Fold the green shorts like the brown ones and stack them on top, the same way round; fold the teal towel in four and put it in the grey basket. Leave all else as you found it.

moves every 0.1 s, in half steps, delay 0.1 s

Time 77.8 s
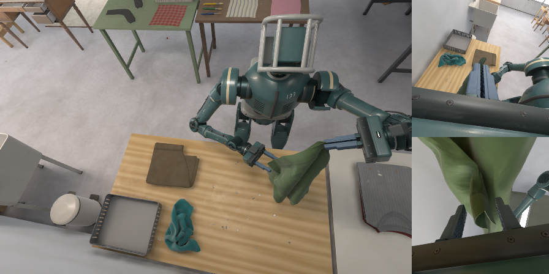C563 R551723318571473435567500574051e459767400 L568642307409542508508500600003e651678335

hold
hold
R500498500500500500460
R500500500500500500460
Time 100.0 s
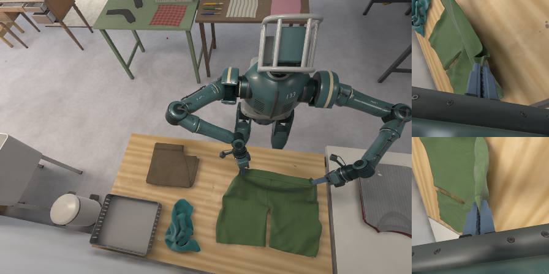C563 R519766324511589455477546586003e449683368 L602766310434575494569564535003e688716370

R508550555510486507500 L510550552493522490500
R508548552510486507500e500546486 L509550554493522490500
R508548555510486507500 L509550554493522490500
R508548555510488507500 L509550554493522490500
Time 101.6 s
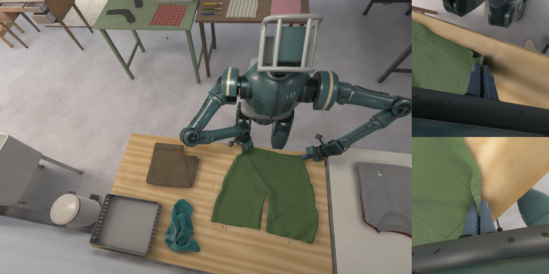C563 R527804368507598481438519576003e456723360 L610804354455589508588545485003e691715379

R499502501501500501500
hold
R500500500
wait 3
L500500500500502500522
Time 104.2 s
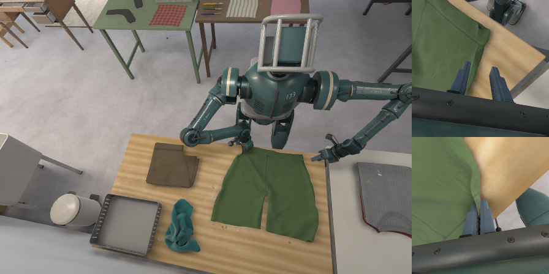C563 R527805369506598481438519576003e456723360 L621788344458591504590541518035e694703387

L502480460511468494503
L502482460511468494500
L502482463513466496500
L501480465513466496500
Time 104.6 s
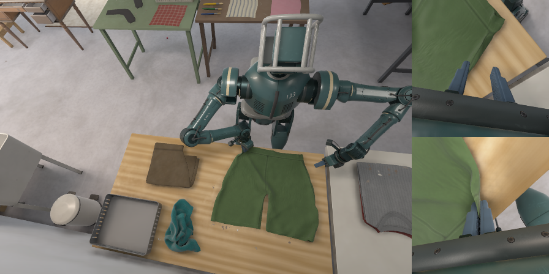C563 R527805369506598481438519576003e456723360 L622784336461592502584534543038e693706384

L498480467511468494503
L497478472511468494500
L495474473510466496500
L494472477508468494500
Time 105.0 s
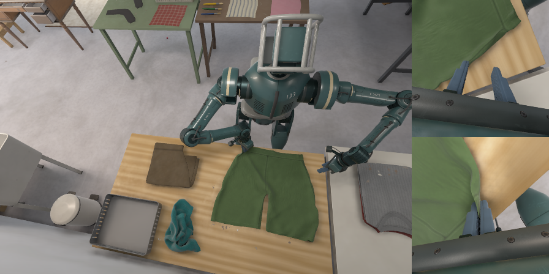C563 R527805369506598481438519576003e456723360 L621779329465593501571526566041e692709381

L491470477508468494500
L488470477508466494500
L488468477507466496504
L487468479507466496500
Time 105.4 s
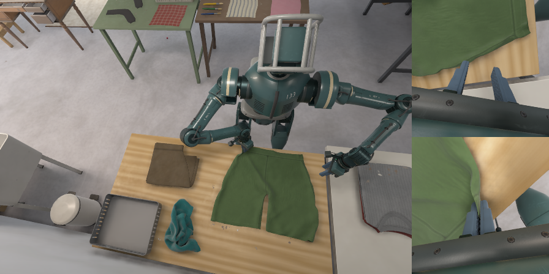C563 R527805369506598481438519576003e456723360 L619772324469595499552519583041e691711377

L484468479508466494500
L481466479508466494500
L481464479508466494500
L480464483508466494500e484504462
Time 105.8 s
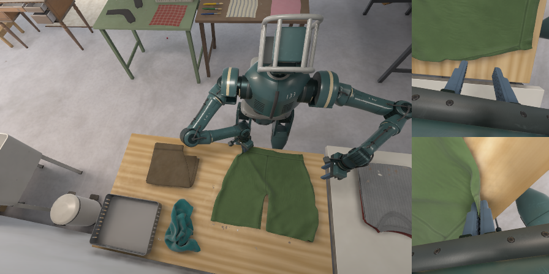C563 R527805369506598481438519576003e456723360 L616765319473596497529512595045e689714371

L479464485507466496503e481502462
L479464485507466496500
L477464486510466496500
L477462489510466496500
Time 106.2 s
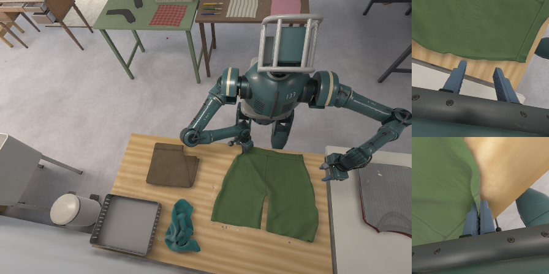C563 R527804369506598481438519576003e456723360 L611757316478597496504505600048e684716362

L477462492508466494500
L477462495508466494500
L477462495507466496503
L477462497507466496500
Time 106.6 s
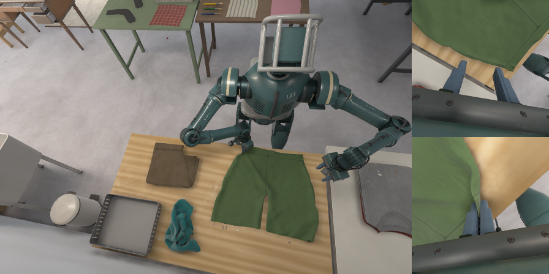C563 R527805369506598481438519576003e456724360 L606748314482598497478499598048e679716353

L479460502506466494505
L477460503504466496500
L475460503503466497506e478474473
L473460505503464497500e476462473
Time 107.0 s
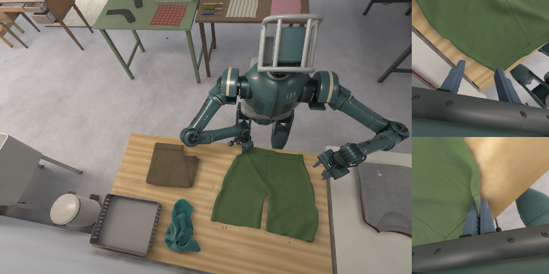C563 R527805369506598481438519576003e456724360 L601739314486599497453496588054e673714346

L472460506503464497500e477460475
Re500502500 L469460506503464497500e474456475
L468458505503464497500e469454475
L466456506503466497500e471444481
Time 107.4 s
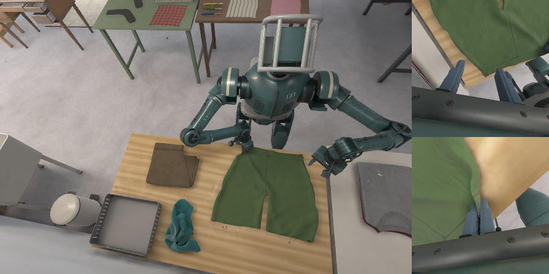C563 R527804369506598481438519576003e456724360 L594730316490599496431496572054e667705340

L465456505503466497504e469438483
L463454506501466496500e467430488
L460456506503464497500e463434489
L460454506503464497500e460436492
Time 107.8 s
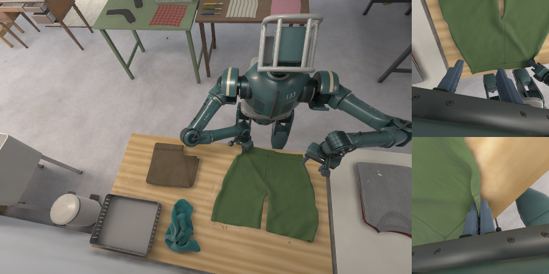C563 R527804369506598481438519576003e456724360 L586720317494600495415497552058e660691336

L460454506503466497500e458440495
L460456506503468497500e458450495
L463462506503470497503e460456498
L472470506501476499500e469460503
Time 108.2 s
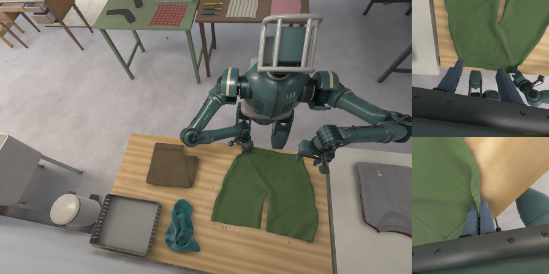C563 R527805369506598481438519576003e456724360 L578710319498600496404499528058e651679335

L480478503500484500500e479468504
L490486502500492500500e489482503
hold
hold
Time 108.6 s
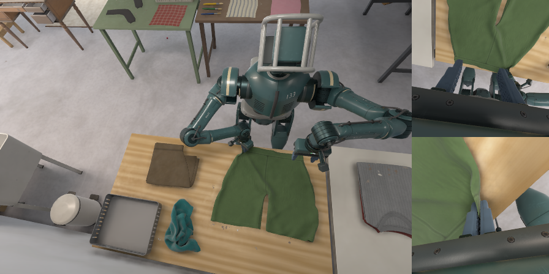C563 R527805369506598481438519576003e456723360 L574706319499600497402499518061e646672336

L500500500500500500500
L500502500500500500497
L506508491
L513518481497500500495
L522532469496498499500
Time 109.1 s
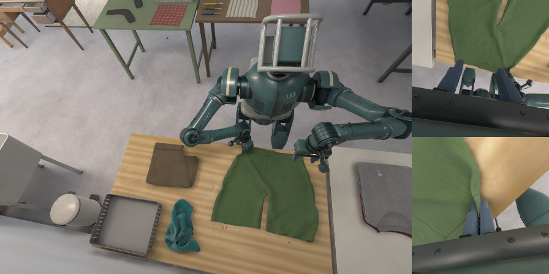C563 R527805369507598481438519576003e456723360 L575707318499600496402499518053e646672336

L529542459494498500493
L532550450493498501500
L535558444493498501494
L535560444494498500500
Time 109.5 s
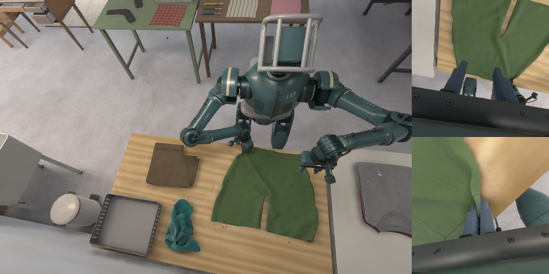C563 R527805369506598481438519576003e456723360 L581717308498600492401500516041e651678335

L536562443493498501493
L533562443492498500500e521528504
L531564446492498500493e517526503
L528566446493498501500e514532500
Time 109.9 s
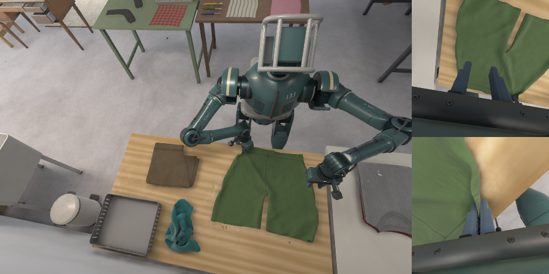C563 R527805369506598481438519576003e456724360 L589731296498599487401500515028e657686336

L526568445493498501494e510532498
L526568445492498500500e506530497
L522568449492498500493e501528496
L519570449492498500500
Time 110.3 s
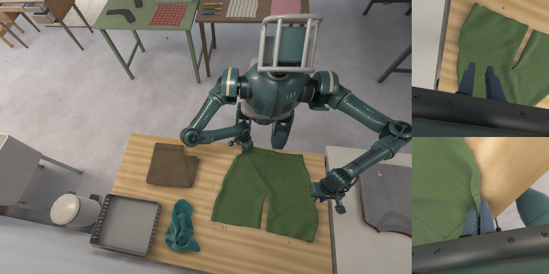C563 R527805369506598481438519576003e456724360 L594746284498598482401500513015e659692335

L518572447492498500496
L514572449493498501500
L511572449492498503500
L511572449490498502500
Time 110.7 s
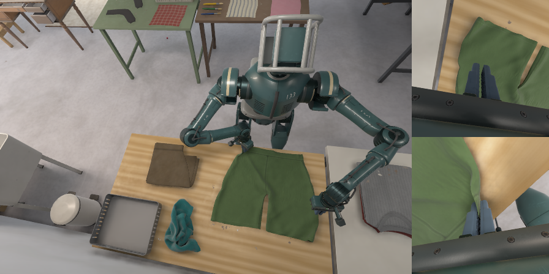C563 R527804369506598481438519576003e456724360 L598763272497597476401500512006e657700333

L508574449492498500500
L505574449492498500500e474530486
L505572449490498502494e472530486
L504574450490496502500
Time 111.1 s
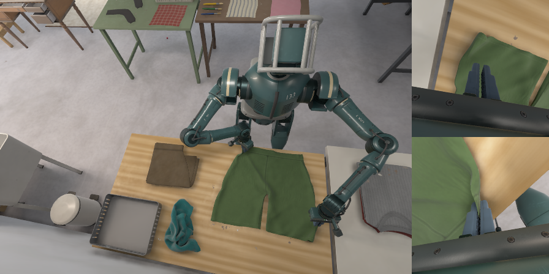C563 R527805369506598481438519576003e456724360 L599779261497595470401500510006e653708330

L502576455490496502500
L501574465492498500500
L500568472492498500500
L498554482
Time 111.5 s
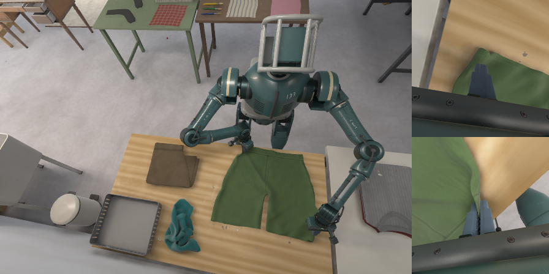C563 R527805369506598481438519576003e456724360 L600796252497593464400500508000e645717328

L498540490
L499522496
hold
hold
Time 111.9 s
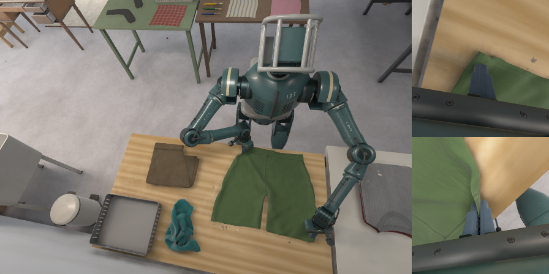C563 R527805369506598481438519576003e456724360 L600803250497593463400500508000e641723328

hold
L500500500
L500502500
L500506500
L500508500
L500508500
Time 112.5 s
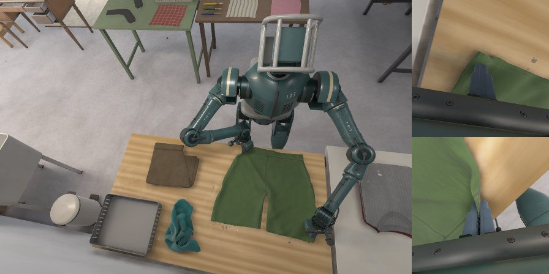C563 R527805369506598481438519576003e456724360 L600804250497593463400500508000e641723328

L500510500
L500510500
L500508500
L500508500
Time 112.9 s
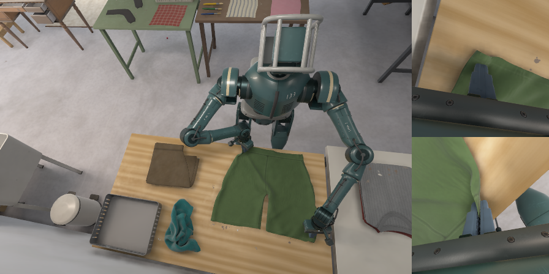C563 R527805369506598481438519576003e456724360 L600806250497593463400500508000e640724328

L500508500
L499508499
L499510499
L499510501
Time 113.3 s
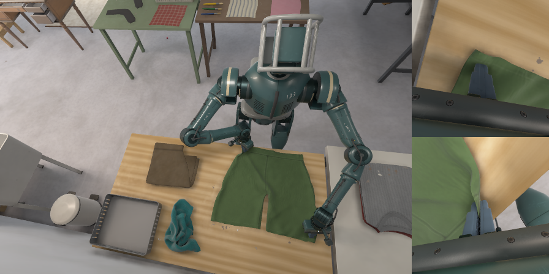C563 R527805369506598481438519576003e456724360 L600808250497593463400500508000e639726328

R500500500 L500500500
R500500500500500500500 L500500500
hold
hold
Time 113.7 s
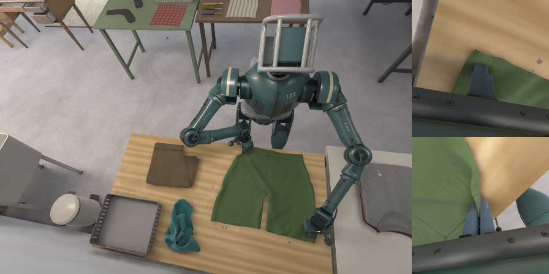C563 R527804369507598481438519576003e456724360 L600808250497593463400500508000e639726328

hold
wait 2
L507502501
L514502500
L518502501
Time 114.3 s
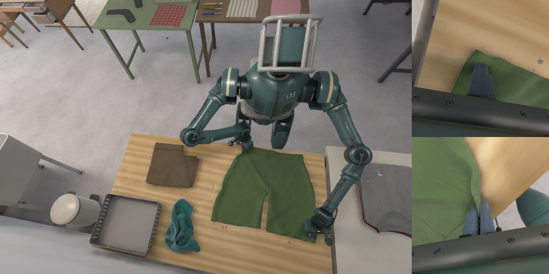C563 R527804369507598481438519576003e456724360 L600808250497593463400500508000e639726328

L520502500
L518502498
L517504500
L520502500
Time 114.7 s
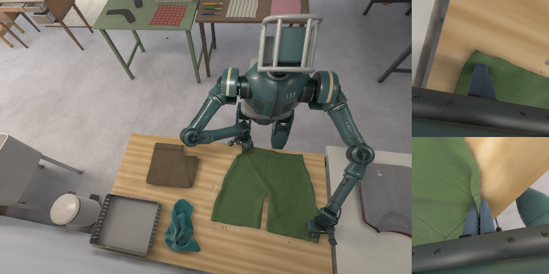C563 R527804369507598481438519576003e456724360 L604808250497593463400500508000e642726329

L520502500
L518504498
L517502500
L520502500
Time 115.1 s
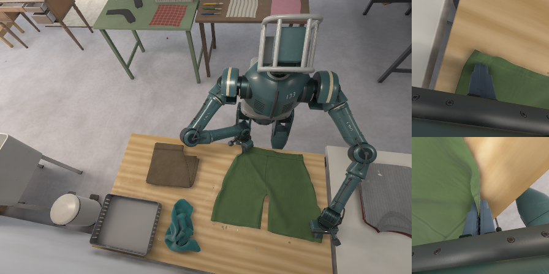C563 R527804369507598481438519576003e456724360 L607808250497593463400500508000e644726329

L518504498
hold
L506502500
hold
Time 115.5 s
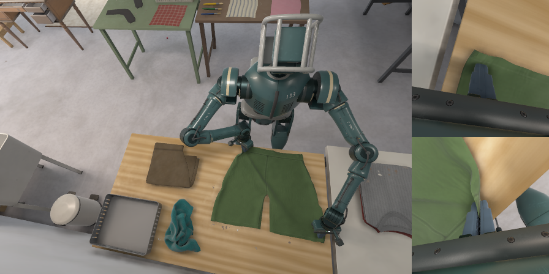C563 R527804369507598481438519576003e456724360 L610808250497593463400500508000e645726330

hold
L501488501500500500510
L500472503500500500509
L500450506
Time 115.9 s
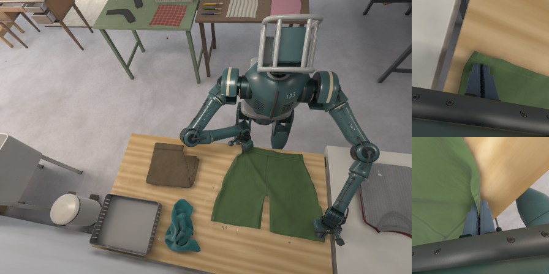C563 R527804369507598481438519576003e456724360 L611806250497593463400500508009e646725330

L500436511500500500504
L499424516503502500500
L497422523506502500512
L493422530507504499500e527458510
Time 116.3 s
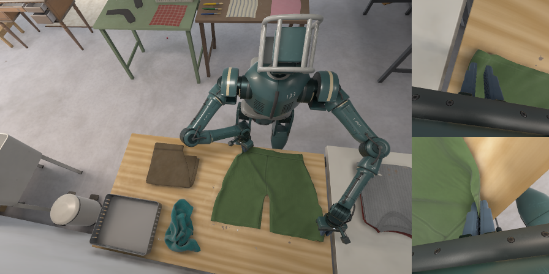C563 R527804369507598481438519576003e456724360 L611792253497593464400500508019e653719332

L488424535510504498506e520456505
L482428541510504498500e516460507
L476432547510504498505e516464507
L472436548510502498500
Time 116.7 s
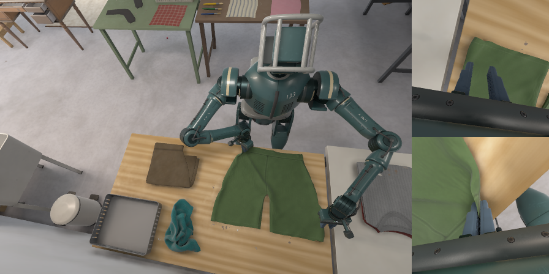C563 R527804369507598481438519576003e456723360 L608774261497595470401500511030e658710334

L468440550511502500506
L465436550508504500500
L462442553510504498505
L461442551510504498500
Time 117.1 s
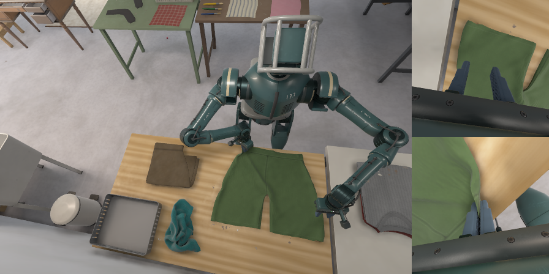C563 R527804369507598481438519576003e456724360 L601761272497597476401501514041e660703335

L458444549510504498506
L457444547510502498500
L452444546510502498504
L450442543508504500500e474468489
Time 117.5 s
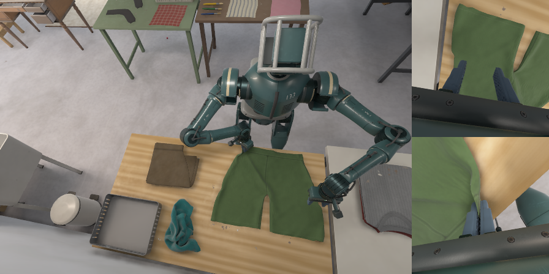C563 R527804369507598481438519576003e456724360 L592748283498599483401501516052e657698334

L448446539508502500503e472466489
L444448537508500500500
L441452535507500499500
L437454533506500500500
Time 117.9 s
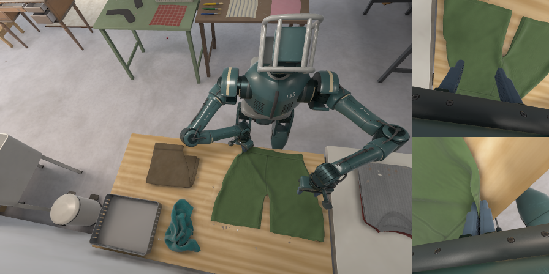C563 R527804369507598481438519576003e456724360 L580736292498599489401500517055e650691331

L435456532506500500504
L438462529504500499500
L444468523504500499500
L455476517e460480495
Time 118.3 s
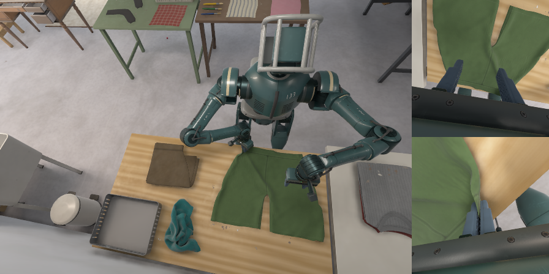C563 R527804369507598481438519576003e456724360 L567727299499600493401501517059e639686328

L468484513503500500500e472484497
L483492506
hold
L500500500
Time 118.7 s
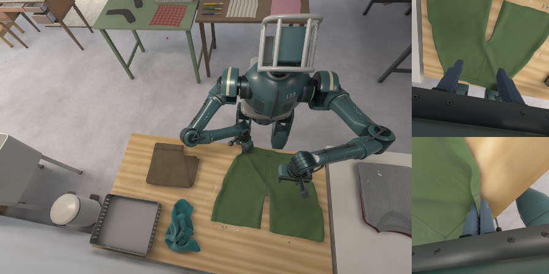C563 R527804369507598481438519576003e456724360 L561724301499600495401500517059e632682327

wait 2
R503500500 B500499500
R507500499 B500497500
R510502498 B500495500
R511502497 B500494500
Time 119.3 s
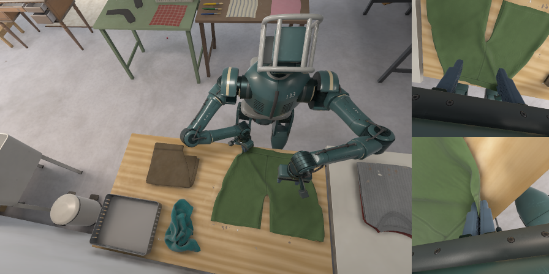C563 R527804369506598481438519576003e456724359 L560724301499600495401500517059e631682327

R514500497 L500500500 B500492500
R518500498 B500490500
R521500498 B500489500
R524500495 B500488500
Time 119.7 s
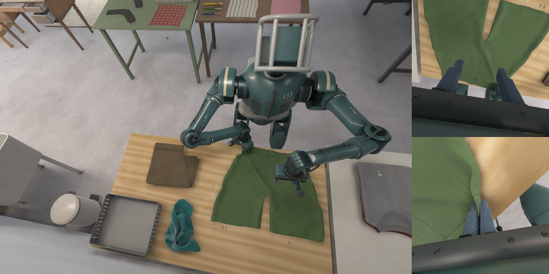C563 R527804369506598481438519576003e456725358 L557724302499600495401500517059e628682327

R527502495 B500486500
R528502497 B500485501
R527500495 B500485501
R530500495 B500484500
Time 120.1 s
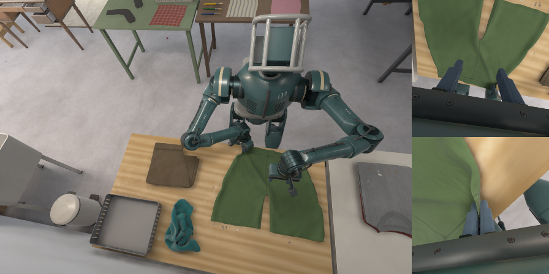C563 R527804369507598481438519576003e456727356 L551724303499600495401500517059e622682328

R531502494 B500484500
R530502495 B500484500
R530500495 B500485500
R528500494 B500485500
